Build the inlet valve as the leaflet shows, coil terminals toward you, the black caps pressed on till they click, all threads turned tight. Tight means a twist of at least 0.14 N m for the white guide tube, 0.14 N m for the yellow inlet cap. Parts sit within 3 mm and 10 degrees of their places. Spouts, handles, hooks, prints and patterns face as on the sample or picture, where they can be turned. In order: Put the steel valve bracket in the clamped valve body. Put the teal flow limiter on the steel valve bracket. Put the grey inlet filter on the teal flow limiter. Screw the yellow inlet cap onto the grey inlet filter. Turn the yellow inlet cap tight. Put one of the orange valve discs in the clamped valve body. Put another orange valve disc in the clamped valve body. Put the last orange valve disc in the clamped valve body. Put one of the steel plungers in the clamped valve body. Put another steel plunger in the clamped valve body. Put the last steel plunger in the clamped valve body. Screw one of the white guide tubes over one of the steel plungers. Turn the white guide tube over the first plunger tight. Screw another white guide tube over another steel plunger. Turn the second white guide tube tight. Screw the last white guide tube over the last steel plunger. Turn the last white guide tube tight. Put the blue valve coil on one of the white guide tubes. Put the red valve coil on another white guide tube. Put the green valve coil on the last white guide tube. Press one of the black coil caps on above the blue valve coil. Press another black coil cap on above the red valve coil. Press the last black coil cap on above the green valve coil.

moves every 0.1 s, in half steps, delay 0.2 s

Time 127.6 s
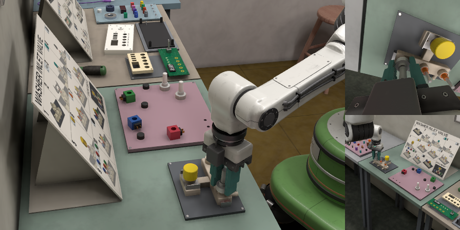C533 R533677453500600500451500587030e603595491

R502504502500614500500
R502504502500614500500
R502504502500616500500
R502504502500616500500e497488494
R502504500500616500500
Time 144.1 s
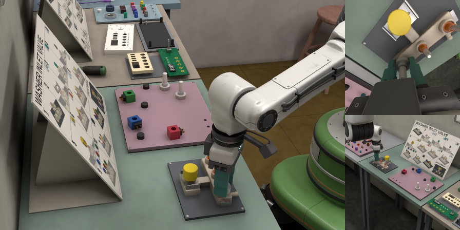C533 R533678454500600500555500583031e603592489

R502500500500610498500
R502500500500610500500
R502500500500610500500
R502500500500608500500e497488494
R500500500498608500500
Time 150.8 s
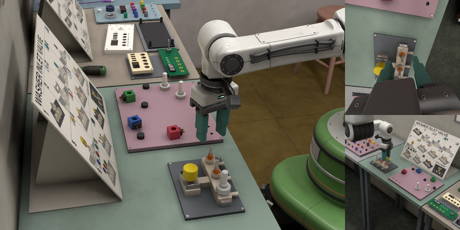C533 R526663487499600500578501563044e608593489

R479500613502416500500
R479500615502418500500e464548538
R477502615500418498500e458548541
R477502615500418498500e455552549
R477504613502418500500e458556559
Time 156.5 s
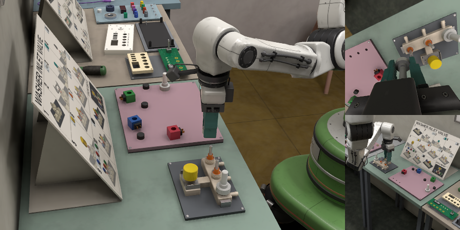C533 R528662480500600501516501401031e599623517

R511518452498472500500
R505530475500488500500
R501536492
R500530500
R500518502
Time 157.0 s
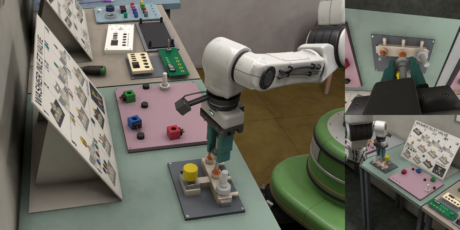C533 R531667466500600501546500411031e597621515

R500508502
hold
hold
hold
hold
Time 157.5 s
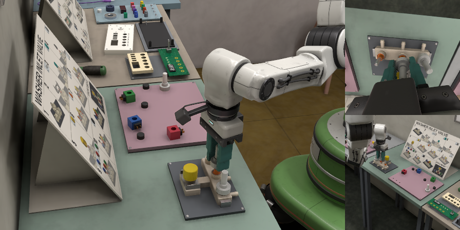C533 R531671467500600500546500411031e597622516

R500502500
R498504500
R498508500
R500510500
R502510500
R500510500
R500510500
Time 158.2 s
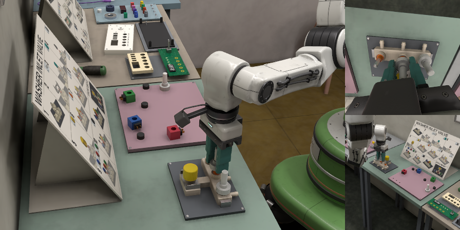C533 R530673467500600500545500411031e597622516

R500510500
R500510500
R500510500
R500510500
R500508500
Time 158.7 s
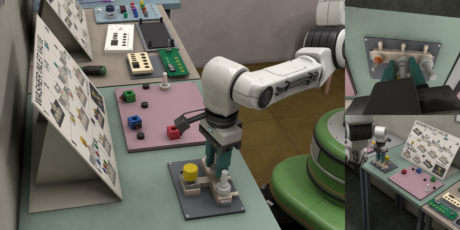C533 R530676466500600500546500411031e597622517

hold
hold
R502500502
R502492502
R500482500
R500478500
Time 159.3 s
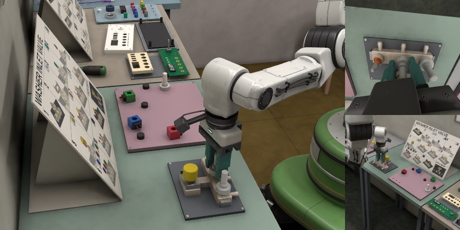C533 R530676467500600500545500411031e597623517

R500480500
R500482500
R500486500
hold
hold
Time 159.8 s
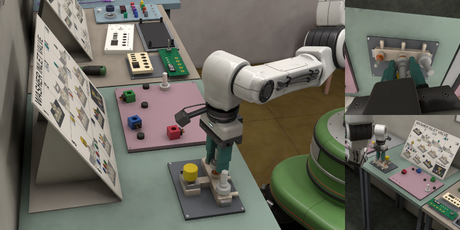C533 R530671466500600500546500411031e597622516

R500500500
Re504496496
hold
hold
hold
hold
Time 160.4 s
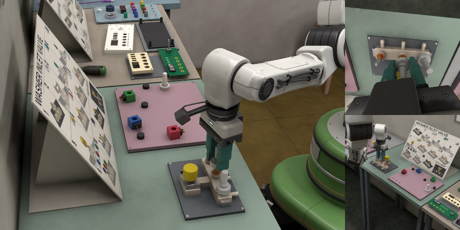C533 R530671466500600500546500411031e597622515

hold
R500502500
R500504500
R500506502
R500508502498500500500
R500510500
R500510500
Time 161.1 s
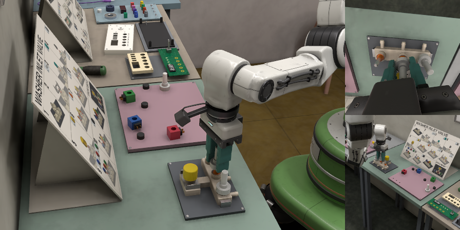C533 R530672467500600500546500411031e598622516

R500510500
R500510500
R500510500
R500510500
R500510500
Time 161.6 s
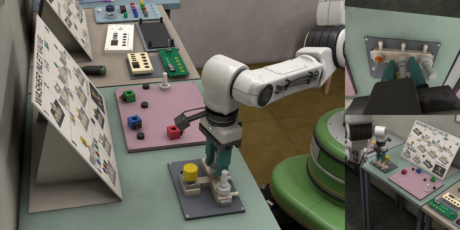C533 R530675466500600500546500411031e597622516

R500510500
hold
hold
hold
hold
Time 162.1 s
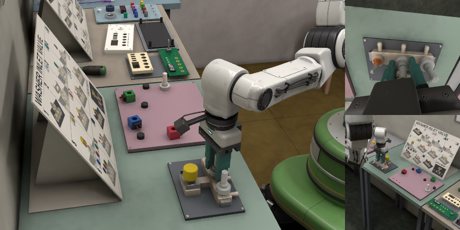C533 R530677467500600500546500411030e597623517

R500502500500544500500
R500502500500588500500e512490483
R502502500500610500500
R502502500500612500500
R502502500500612500500
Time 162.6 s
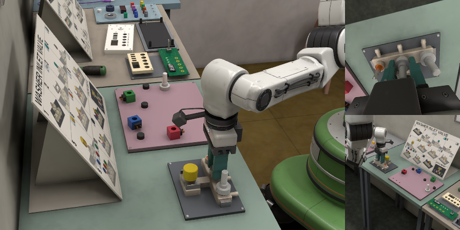C533 R530677467500600500497500400030e599621514

R500502500500612500500e513484476
R500502500500614500500
R500502500500614500500
R500502498500612500500
R500502498500612500500e509478477
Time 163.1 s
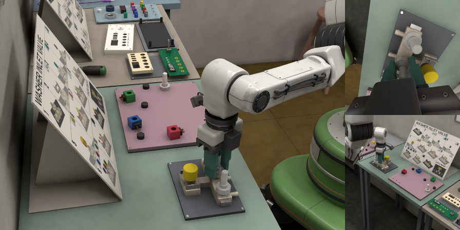C533 R530677467500600500414500449030e602618509

R500502498500612500500
R500502498500614500500
R500502498498614500500
R500502498498612500500e507478477
R500502498500612500500
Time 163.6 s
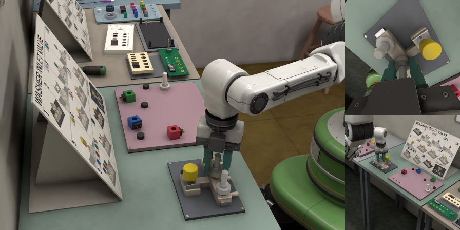C533 R530677467500600500411500545030e605613504

R500502498500612500500
R498502498498612500500
R498502498498612500500
R498502500500614500500e504476479
R498502500500614500500
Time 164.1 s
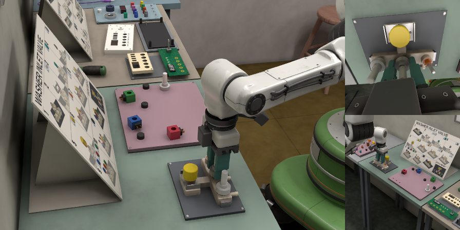C533 R531677467500600500490500599030e606608499

R498502500500612500500
R498502500500612500500
R498502500500614500500
R498502500500614500500e500476484
R500502500500612500500
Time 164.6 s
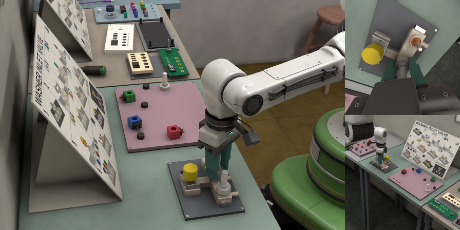C533 R531677466500600500579500562030e607602495

R500502500500612500500
R500502502500612500500
R500502502500614500500
R500502502500612500500e494478487
R500502502500608498500
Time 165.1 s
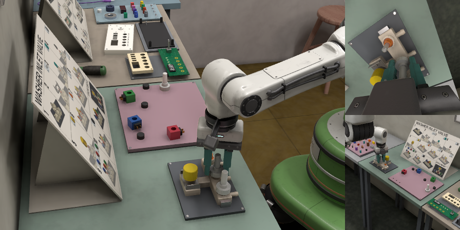C533 R530677466500600499597500476030e607598493

R500502500500584498500
R500502500500556500510
R500502500500528500500
R500502500500510498500
hold
